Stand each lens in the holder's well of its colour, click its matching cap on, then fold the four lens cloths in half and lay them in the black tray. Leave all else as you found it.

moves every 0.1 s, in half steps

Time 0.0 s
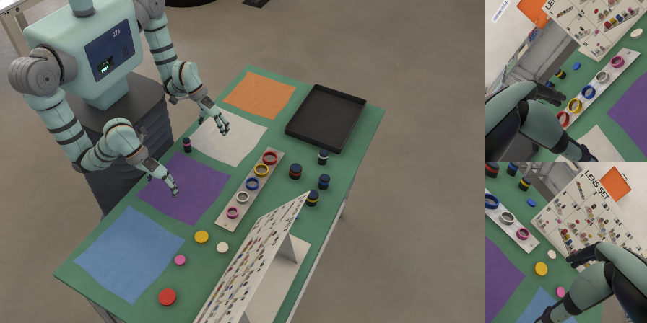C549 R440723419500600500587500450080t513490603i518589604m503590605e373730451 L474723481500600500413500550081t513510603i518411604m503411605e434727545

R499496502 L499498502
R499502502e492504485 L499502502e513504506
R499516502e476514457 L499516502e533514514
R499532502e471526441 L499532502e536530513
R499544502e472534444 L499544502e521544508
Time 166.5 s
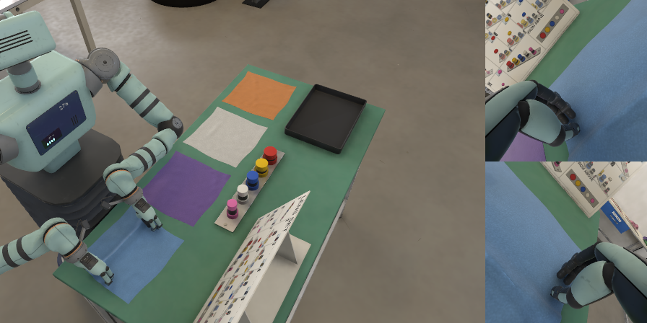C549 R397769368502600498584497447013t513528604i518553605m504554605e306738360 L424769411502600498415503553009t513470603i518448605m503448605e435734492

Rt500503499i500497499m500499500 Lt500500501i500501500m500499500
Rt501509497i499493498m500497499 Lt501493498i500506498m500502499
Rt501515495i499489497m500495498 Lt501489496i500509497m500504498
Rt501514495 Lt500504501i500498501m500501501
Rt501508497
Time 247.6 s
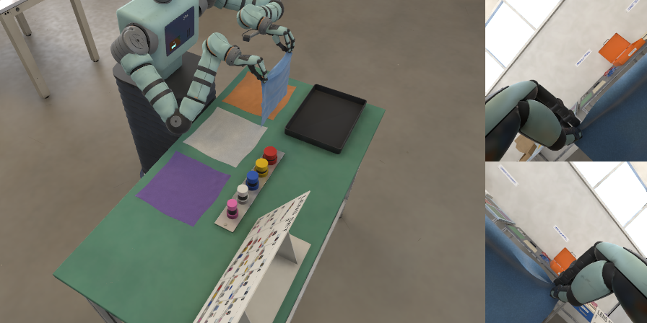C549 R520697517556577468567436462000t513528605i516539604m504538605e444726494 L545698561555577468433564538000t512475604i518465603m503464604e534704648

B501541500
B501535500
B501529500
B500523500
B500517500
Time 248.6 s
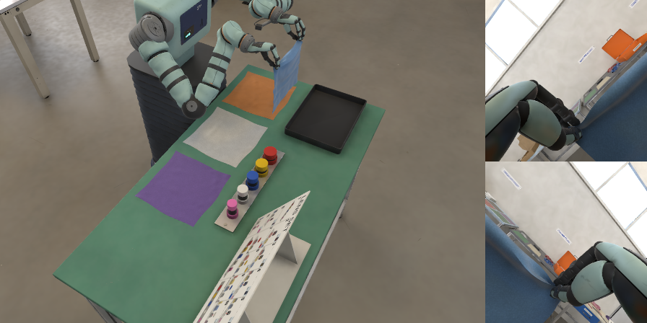C549 R530697534556577468566436462000t513528605i516539604m504538605e455726512 L556698578556577468433564538000t512475604i518465603m503464604e544704666

hold
hold
hold
hold
hold
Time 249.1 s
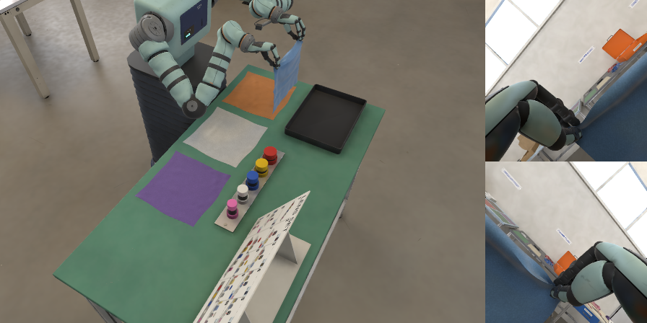C549 R531697534556577468567436462000t513528605i516539604m504538605e455726512 L556698579555577468433564538000t512475604i518465603m503464604e544704666

hold
hold
hold
hold
hold
R503498499 L501496498
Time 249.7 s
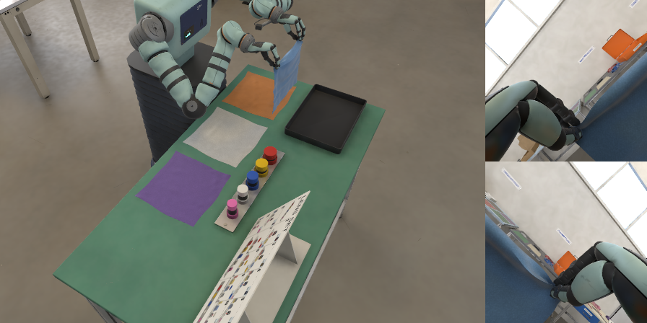C549 R531697534556577468567436462000t513528605i516539604m504538605e455726512 L556698578555577468433564538000t512475604i518465603m503464604e544704666

R508498497 L507496499
R516498494 L517496497
R526498493 L526496493
R536498491 L537496489
R546498487500498500500 L545494489
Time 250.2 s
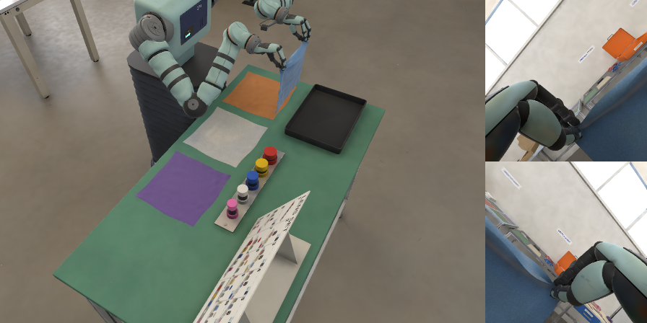C549 R537698532555577468567436462000t513528605i516539604m504538605e457723511 L562697577555577468433564538000t512475604i518465603m503464604e545702667

R554498484e514466485 L554496486500498500500e505480504
R558498481e516464486 L557496483
R560498482501498498500e519468494 L559496484
R560500482e519470498 L559496484
R558500481e521470499 L555496482
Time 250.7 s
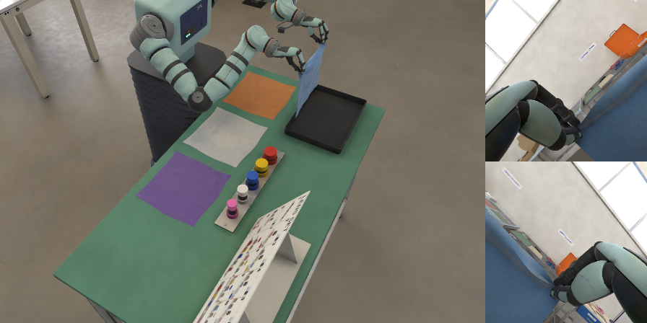C549 R554699528556577469567436462000t513528605i516539604m504538605e462715509 L579697573556577469432564537000t512475604i518465603m503464604e546697667

R554500480500498500500e521470502 L553498482
R552502481502498501500e521472503 L551500482500500500500
R549502482 L549500482502500501500
R545504480502500501500 L545502480501500503500
R545504480501500503500 L544502479
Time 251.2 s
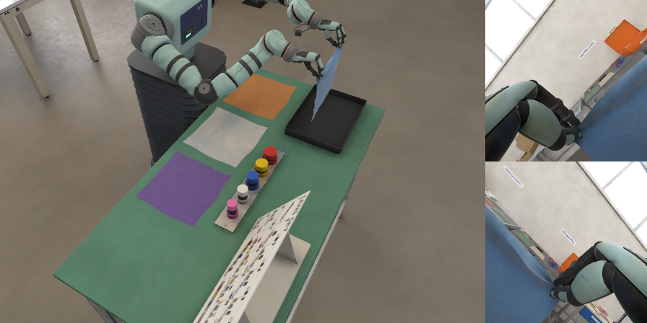C549 R569700523555578470568437462000t513528605i516539604m504538605e468708511 L594698568555578470432562538000t512475604i518465603m503464604e547694663

R544504479 L544504479501500503500
R543504481502498501500 L543504481
R538504481502498501500 L538504481502500501500
R533506483502500501500 L533508483502500501500
R527508486501500503500 L526508484501500503500e500490473
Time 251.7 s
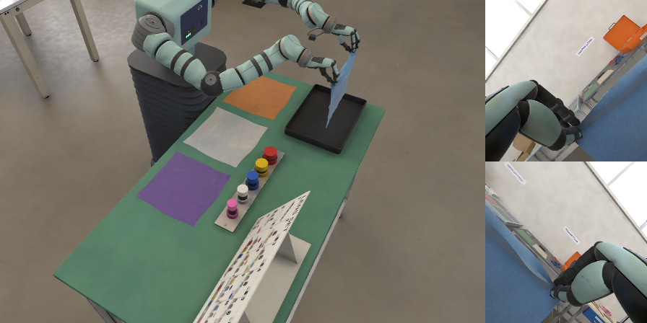C549 R581703517553580471570439461000t513528605i516539604m504538605e473702515 L606701562553580471430560539000t512475604i518465603m503464604e547693656

R523510489501500503500 L524510487
R519512489502500501500 L519510489501500503500
R516512490502500501500 L514514489
R513514491 L513514491
R511514492502500501500 L511514492502500501500
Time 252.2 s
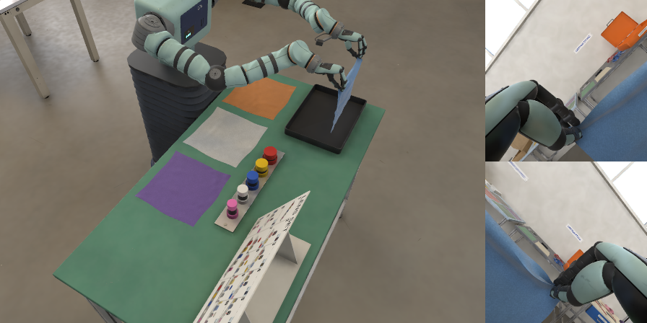C549 R587707514551581472571441461000t513528605i516539604m504538605e476699518 L612705559551581472429558539000t512475604i518465603m503464604e547692651

R507514495501500503500 L507514495
R502514496 L502514496501500503500
R497514501502500501500 L498516499
R495516502e502500501 L495516502
R492516503 L491516505
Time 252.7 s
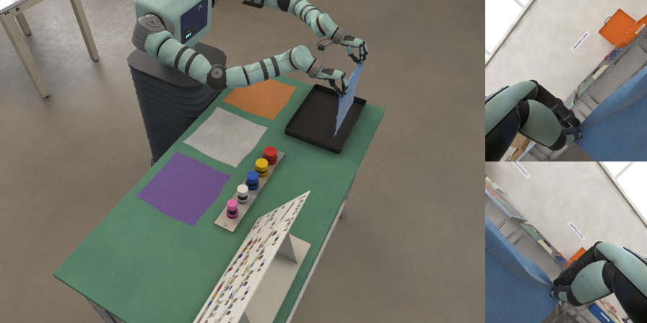C549 R589712514550582473572443460000t513528605i516539604m504538605e477700520 L613710558550582473428557540000t512475604i518465603m503464604e546694649

R489516504501498503500 L488516505502500501500
R486518506 L488516505501500503500
R485516508501500503500 L486516506501500503500
R482514509503500504500 L482514509503500504500
R481516511503500504500 L481514511503500504500
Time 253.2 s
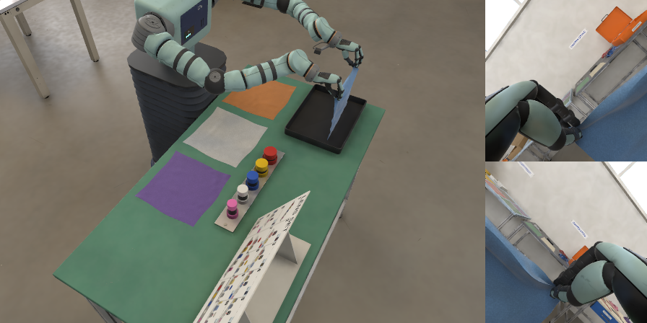C549 R586718515548584474573445460000t513528605i516539604m504538605e475703518 L610716560548584474427555540000t512475604i518465603m503464604e546697651

R480516510503500504500 L481516511503500504500
R480514510503500504500 L480516510503500504500
R480514510503500504500 L479514512502500505500e499502511
R479516512502500505500 L479516512502500505500
R477518511502500505500 L479516512503500504500
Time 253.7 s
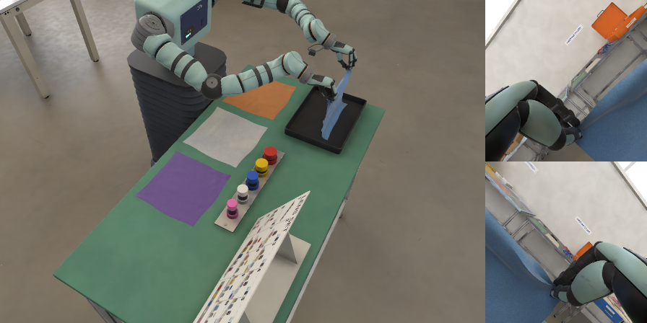C549 R581723518545586476575449459000t513528605i516539604m504538605e472708517 L605721563544586475424551541000t512475604i518465603m503464604e546699655

R479518512502500505500 L477518511505500504500
R479518512505500504500 L479518512504500506500
R479518512505500504500 L479518512504500506500
R477520511504500506500 L479518512502500505500
R478520514504500506500 L479520512502500505500
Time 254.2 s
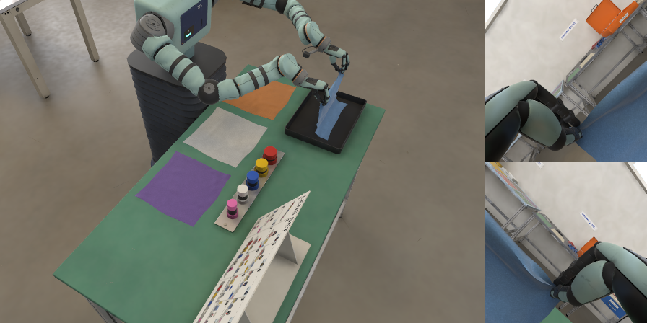C549 R575729521541589478578454457000t513528605i516539604m504538605e469713516 L600727566540589478422546543000t512475604i518465603m503464604e545702659

R478520514504500506500 L477520511504500506500
R479518512504500506500 L479520512504500506500
R478518509502500505500 L479520512504500506500
R477520511502500505500e493510497 L479518512504500506500
R479520512504500506500e493508497 L477518511504500506500
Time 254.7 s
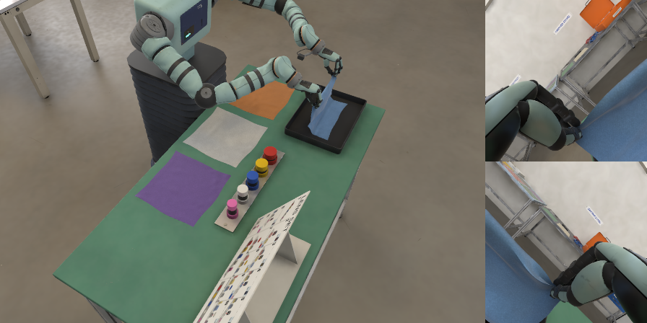C549 R569735524536591480580459456000t513528605i516539604m504538605e466717516 L594733569535592480420540544000t512475604i518465603m503464604e544705662

R479520512504500506500 L479520512505500504500
R479518512504500506500 L479518512505500504500e499502506
R481516511 L481516511502500505500
R485512508503500504500 L485512508502500505500
R488508507503500504500 L488508505
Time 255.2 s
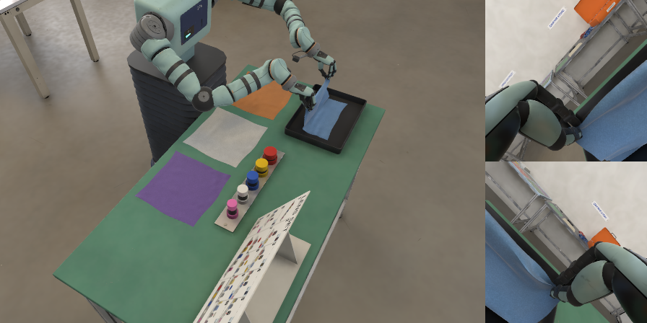C549 R565741527531593483582464455000t513528605i516539604m504538605e463721516 L589739572531594483418535545000t512475604i518465603m503464604e544707664

R491506505 L491504505502500501500
R493502501 L492502503
hold
R497498501
R497498501
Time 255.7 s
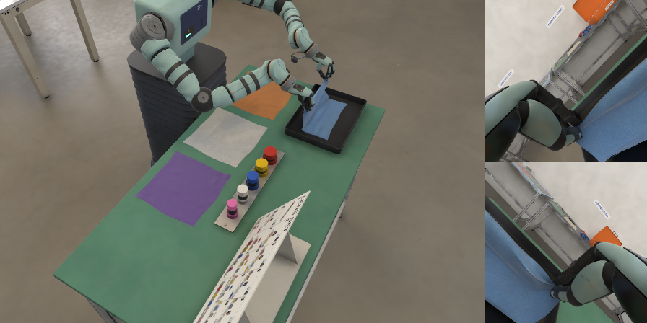C549 R564742528531594484582465455000t513528605i516539604m504538605e463721516 L588740573530594484418534545000t512475604i518465603m503464604e543707665

hold
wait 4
R497498501 L498500499
R497502501 L500504500
R500508500501500503500 L500508500501500503500
R503514499 L502514501
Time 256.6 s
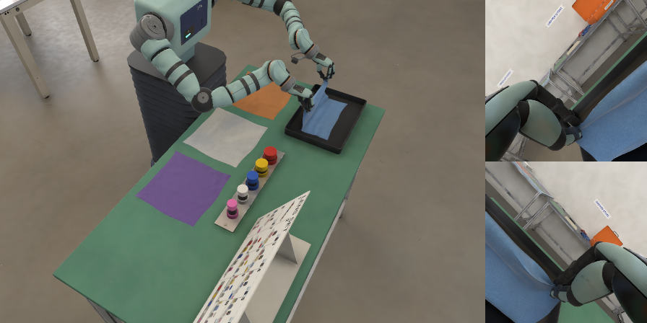C549 R564744528530594484582466455000t513528605i516539604m504538605e463722516 L588742572529594484417534545000t512475604i518465603m503464604e543708664

R504518500502500501500 L504520500502500501500
R504522500502500501500 L505526498501500503500
R505524498501500503500 L507528499501500503500
R508526497503500504500 L509526500501500503500
R510524498 L511524496
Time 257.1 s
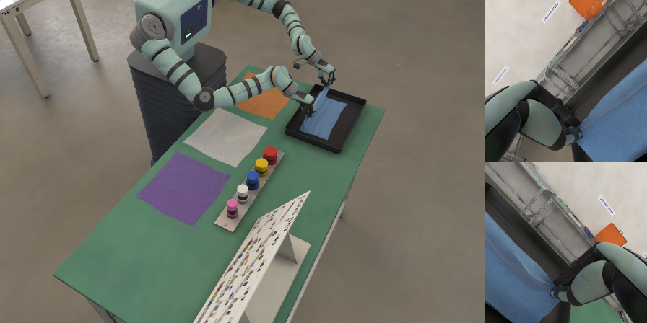C549 R566751528527595485583469454000t513528605i516539604m504538605e464722518 L591750572527595485417531546000t512475604i518465603m503464604e542711663

R511520496501500503500 L512522495502500501500
R512518495501500503500 L513520495504500502500
R514518494 L514520494503500504500
R514518494502500501500 L515520492
R514516494501500503500 L515518492
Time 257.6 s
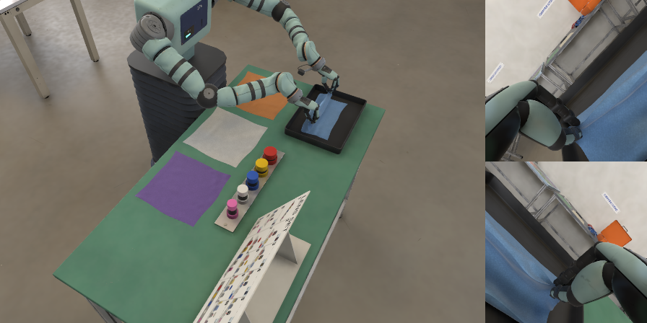C549 R570757526525596486584471454000t513528605i516539604m504538605e467721521 L595757570524596487416528546000t512475604i518465603m503464604e542712658

R512514493501500503500 L514514494500500500500
R512512493 L514512494502500501500
R512510493 L513512491
R513510491500500500500 L515512492
R512508493502500501500 L512510493499500502500e501494476
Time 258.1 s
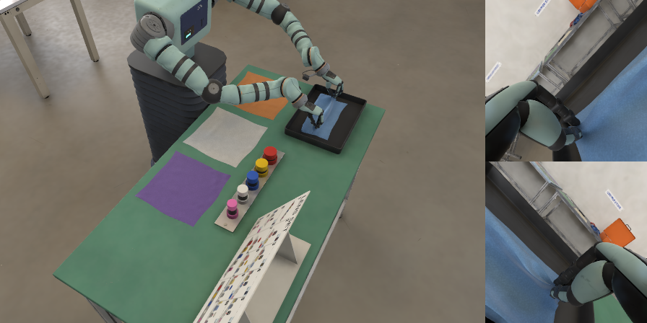C549 R575762524524596487584473454000t513528605i516539604m504538605e471719525 L600761568524596487416527546000t512475604i518465603m503464604e541713653

R512508493 L512510493
R510506494 L512506495500500500500
R507504495 L507506495
R502502496 L503504495
R498498499 L501500498i499503499
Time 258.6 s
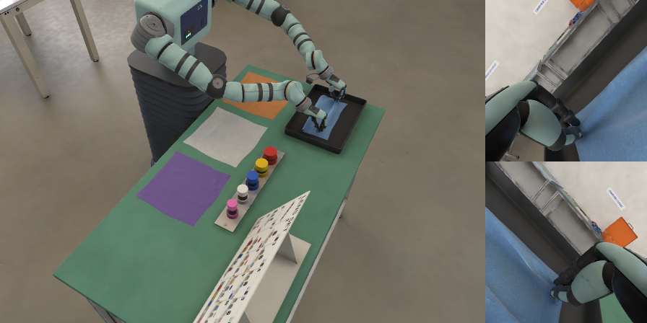C549 R578764522523596488584474453000t513528605i516539604m504538605e474716529 L603764567523597487415526546000t512475604i518465603m503464604e541712649

R498496499t500508497i501499499m500502499 Lt501496499i500498501m500496501
Rt500501499i501509501m499511501 Lt501499500i501488503m500487502
Rt500496500i501514502m500516501 Lt501502501i501483503m499483502
Rt500494500i500516500m500515501 L498496499502500501500i500482501m500488500
Rm500510500 Lm501490500
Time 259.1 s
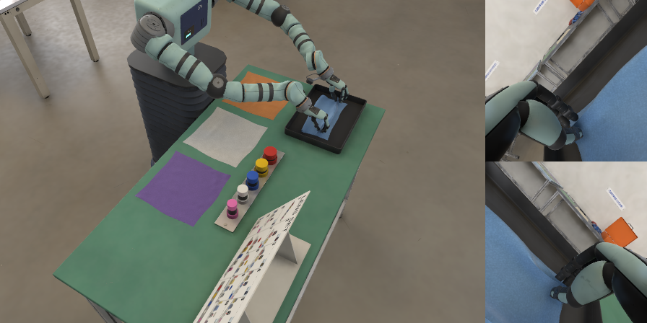C549 R578765522523596488584474453012t513526605i518550606m503551606e475716529 L604765566522597488415526547013t513476604i518451606m503450605e541712648

Ri500506500 L497496501t500501500
Rt500499500i500502500 Li500497500
Rt500499500i500501500m500502500 Lt500501500m500497500
Rt500493500i500506500m500507500 Lt500507500i500494500m500493500
Rt500490500i500509500m500510500 Lt500510500i500490500m500490500
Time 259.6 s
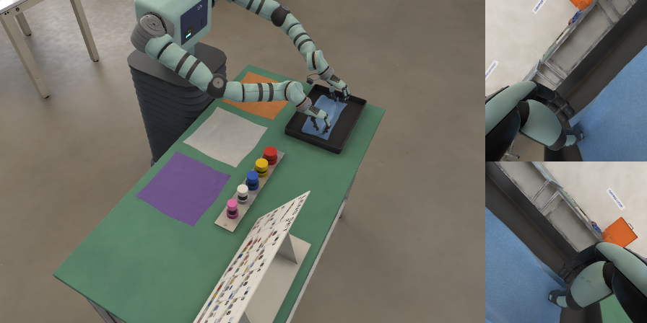C549 R578765522523596488584474453023t513522605i517557605m503557605e475716529 L604765567522597488415525547023t513478605i518443605m504443605e541712648

Li500491500
Ri500505500
hold
hold
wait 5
R497492501 L496492500
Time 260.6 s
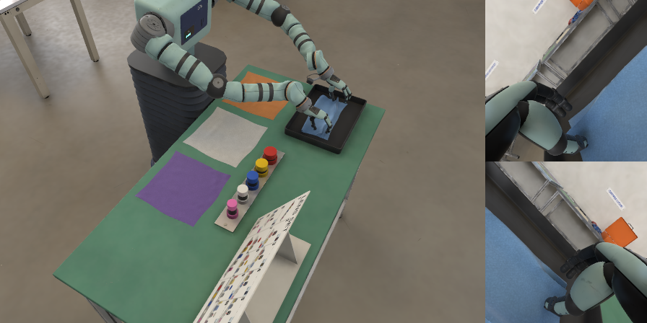C549 R578765522523596488584474453040t513513605i517565605m503566606e475716529 L604765567522597488415525547040t513487604i518434605m504435605e541712648

R497488501 L496488500
R495480502 L497480501
R495472502 L497472501
R494464499e503484488 L497464501
R493460501501500503500e503482486 L495460502t500501500m500499500
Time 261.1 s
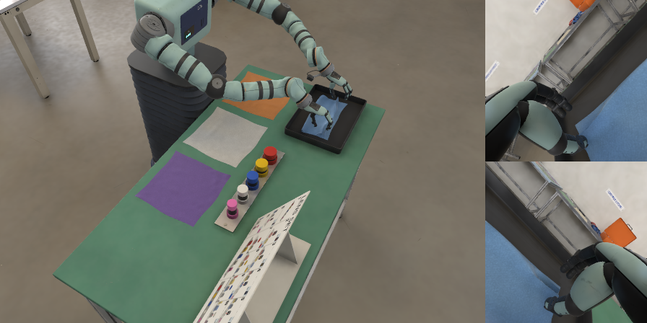C549 R578759522523596488584474453040t513513605i517565605m503566606e474715526 L604759567523597488415526547040t513487604i518434605m504435605e542710649

R487458505 L486458506501500503500
R478456509503500504500t500498500i500502500m500501500 L479456512t500502500i500499500m500498500
R471454515504500506500 L471452515502500505500
R464454518504500506500m500502500 L464454518505500507500i500498500
R464456518504500506500 L464456518505500507500t500501500
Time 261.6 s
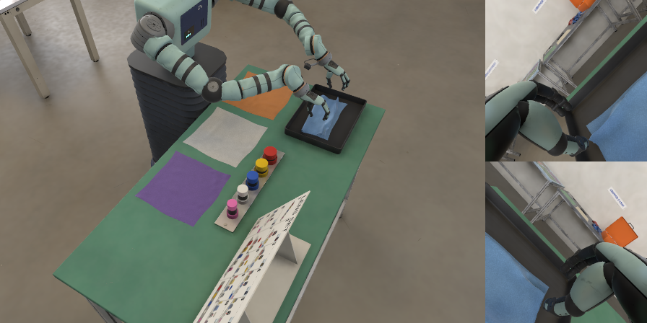C549 R572748525519598490585478453043t513511605i517567605m503567606e471715521 L598748570519598490414522547043t513488604i518434605m504433605e544705656

R466462515504500506500t500499500i500501500 L468462516504500506500t500501500m500499500e507476517
R474472512502500505500 L477472511502500505500i500499500
R485482508 L484482506503500504500
R492490503501500503500 L492490503
hold
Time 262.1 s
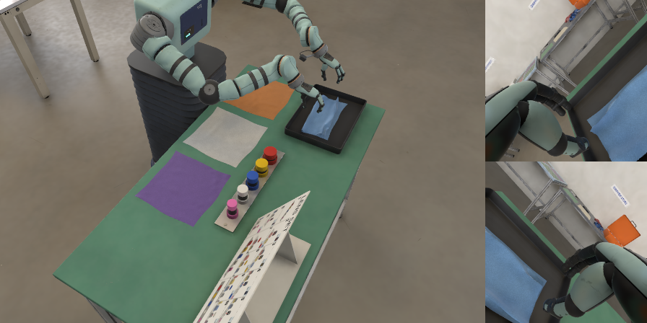C549 R567742528516598491586482453044t513511605i518568605m503568605e469715518 L592742572515598492414518547045t513489604i518432605m504432605e545701659

L497496501
hold
R497498501 L497498501
R497510501e503526512 L497510501e496532494
R497530501e506562525 L497528501e495568493
